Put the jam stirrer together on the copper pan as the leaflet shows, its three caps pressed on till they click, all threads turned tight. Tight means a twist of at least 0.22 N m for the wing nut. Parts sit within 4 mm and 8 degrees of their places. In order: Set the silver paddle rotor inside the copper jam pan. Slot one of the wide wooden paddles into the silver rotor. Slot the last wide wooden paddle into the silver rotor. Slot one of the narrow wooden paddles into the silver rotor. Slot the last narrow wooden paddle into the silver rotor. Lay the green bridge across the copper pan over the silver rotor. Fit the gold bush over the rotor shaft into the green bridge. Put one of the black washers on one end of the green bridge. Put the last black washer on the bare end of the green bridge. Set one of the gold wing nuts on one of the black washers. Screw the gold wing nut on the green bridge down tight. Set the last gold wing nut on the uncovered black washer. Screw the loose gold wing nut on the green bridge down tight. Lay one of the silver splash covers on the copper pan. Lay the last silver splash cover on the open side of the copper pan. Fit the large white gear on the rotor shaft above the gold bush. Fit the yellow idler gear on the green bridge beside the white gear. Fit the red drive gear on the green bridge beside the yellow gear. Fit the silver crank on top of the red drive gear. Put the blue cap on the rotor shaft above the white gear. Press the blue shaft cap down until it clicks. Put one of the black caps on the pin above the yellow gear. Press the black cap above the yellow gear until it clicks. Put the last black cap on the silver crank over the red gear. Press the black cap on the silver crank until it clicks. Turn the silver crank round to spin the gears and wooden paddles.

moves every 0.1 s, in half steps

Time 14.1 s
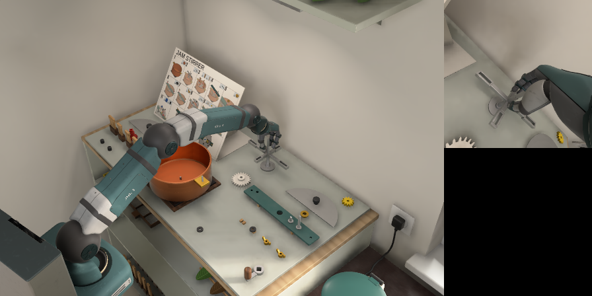C540 R533791598500600500573500569021t515529624i524566625m506566625e452716517

Rt500504500i500495500m500495500
Rt500504500i500495500
Rt500504500i500495500m500495500
Rt500504500i500495500m500495500
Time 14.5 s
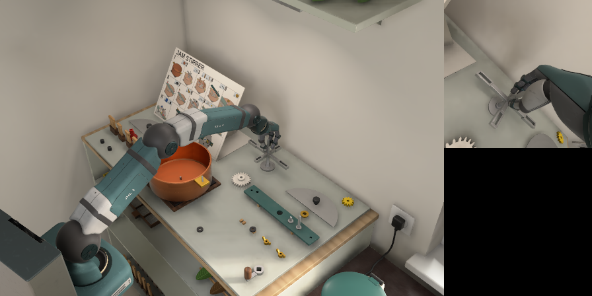C540 R533791598500600500573500569012t515534624i524560625m506560625e452716517

Rt500504500i500495500
Rt500499500i500495500m500495500
Rt500499500i500495500m500495500
Ri500494500m501500500
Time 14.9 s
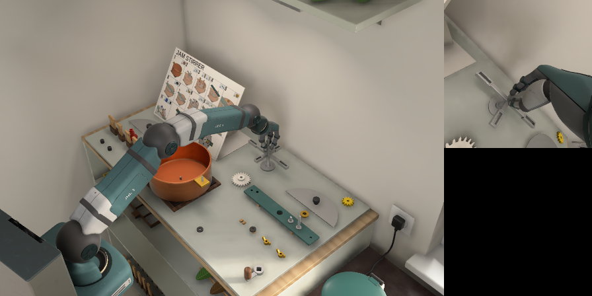C540 R533791598500600500573500569006t515534625i524555626m506556626e452716517

Rt500506499i500499499m500500499
Rt501511497i499499498m500499498
R498494499t501512497i499499498m500496498
R491456500t501510497i499497499
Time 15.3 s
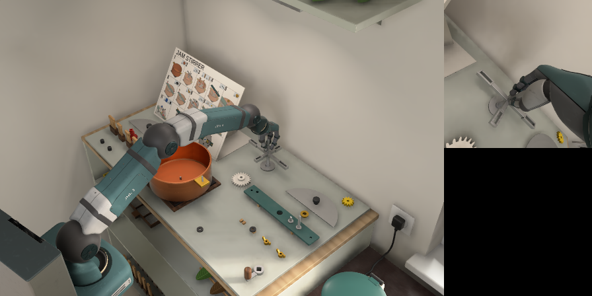C540 R533791598500600500573500569003t515537624i524555625m506557625e452715517

R481414501500498500500i499495499m500494498
R470390500500496500500
R463388501500496500500
R458392503500496500500t500509497i498495498m499494497
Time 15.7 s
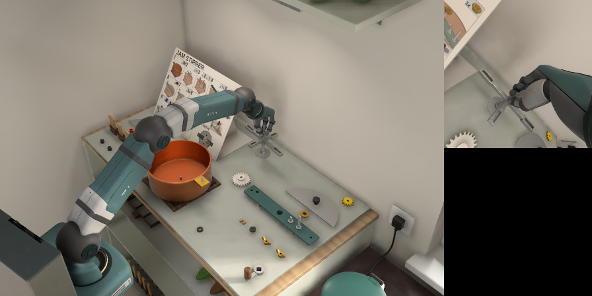C540 R528772598500600500571500570003t516537624i524554626m507556626e447706514

R451398503500494500500t500511497i498494498
R428428503499492502500m499493497
R405464504499488502500t500511496m500494497
R389486504500486500500
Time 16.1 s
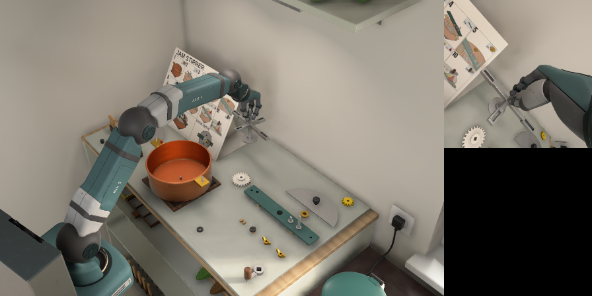C540 R514757599500600500567500574002t516537625i524554626m506556625e438695510

R384492504500484500500
R384494504499484502500
R385496507499484502500
R385496507499484502500
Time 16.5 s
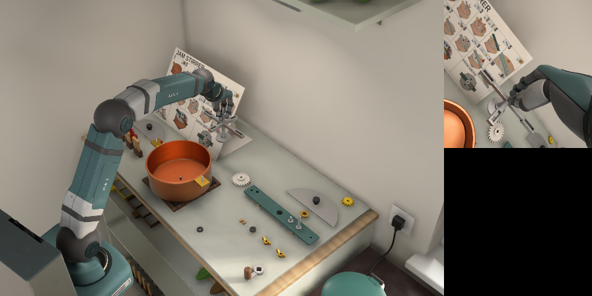C540 R494756599500600500560500580002t516537624i524554626m506556625e426685504

R384494506500482500500
R384494506500482500500
R384496506499482502500
R384496506499482502500
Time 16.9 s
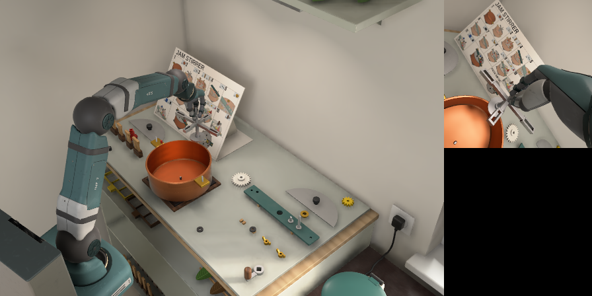C540 R468755600501600500548500588002t516537624i524554626m506556625e416680498

R383494508499480502500
R381494507500480500500
R382496505500478500500
R382496505500478500500
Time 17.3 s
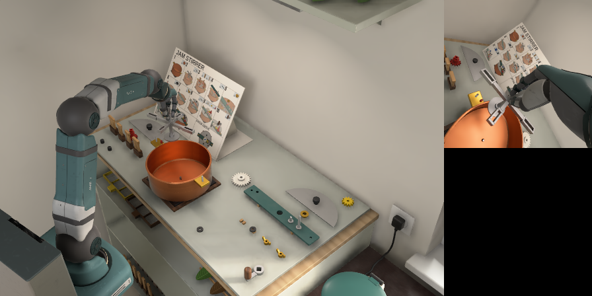C540 R444754601501600500534500594002t516537624i524554626m506556625e408676494

R382494505499478502500
R381494507499478502500
R381496507499478502500
R381496507500476500500
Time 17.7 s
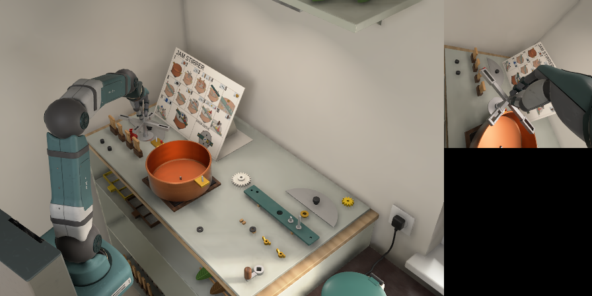C540 R421754602500600500519500598002t516537624i524554626m506556625e403675490

R382496505500476500500
R382494505500476500500
R382496505499478502500
R379496506499476502500
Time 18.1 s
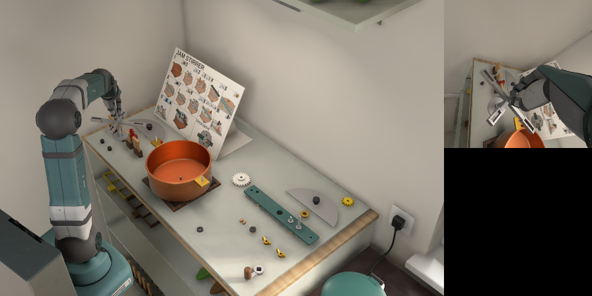C540 R398753603501600500502500600002t516537624i524554626m506556625e398674490

R379496506502476501500
R380496504502476501500
R380496504499478502500
R380496504499478502500
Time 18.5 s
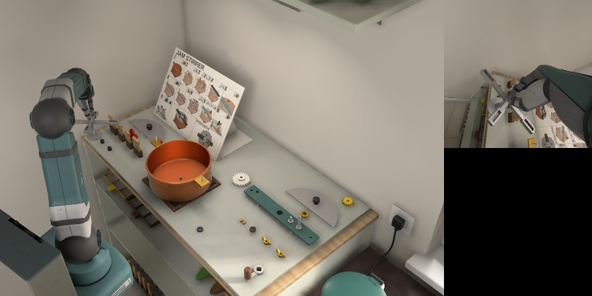C540 R375752604500600500486500599002t516537624i524554626m506556625e394675492

R380496504500478500500
R380496504502478501500
R390496503502480501500
R427496502500488500500t499511497i499495498
